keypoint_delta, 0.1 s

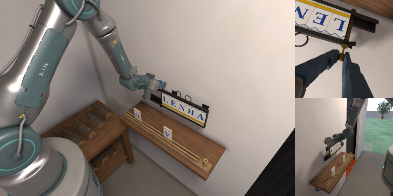R 36 539 771, 56 54 63, -74 -1 67, 14. Camera 840, -5 64 77, 100 7 0

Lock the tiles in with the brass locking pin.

R500505500495501504505501494
